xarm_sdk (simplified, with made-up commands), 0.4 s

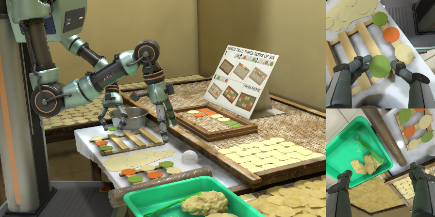R 452 -259 229, 20 0 -98, 0 100 0, 126, tips 0 -75 146, 12 74 147, -12 74 147. L 155 293 60, 6 -49 -87, -99 6 -10, 44, tips 0 31 145, 12 -27 146, -12 -33 147. Base. Camera 599 -1537 653, -12 96 -27, 99 11 -5
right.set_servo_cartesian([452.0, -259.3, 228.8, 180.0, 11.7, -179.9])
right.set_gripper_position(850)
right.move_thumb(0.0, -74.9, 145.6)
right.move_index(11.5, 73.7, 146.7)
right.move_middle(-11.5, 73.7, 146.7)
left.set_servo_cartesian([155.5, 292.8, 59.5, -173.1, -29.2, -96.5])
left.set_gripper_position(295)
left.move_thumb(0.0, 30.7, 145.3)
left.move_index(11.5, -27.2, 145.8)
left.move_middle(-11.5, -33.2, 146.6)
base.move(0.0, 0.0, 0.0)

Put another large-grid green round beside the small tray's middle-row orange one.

right.set_servo_cartesian([452.1, -259.2, 228.8, 180.0, 11.7, -179.9])
right.move_middle(-11.5, 73.6, 146.8)
left.set_servo_cartesian([214.8, 302.9, 113.4, -173.0, -29.4, -86.3])
left.set_gripper_position(190)
left.move_thumb(0.0, 24.8, 144.3)
left.move_index(11.5, -25.7, 145.8)
left.move_middle(-11.5, -24.7, 145.6)
base.move(0.0, -0.1, 0.0)
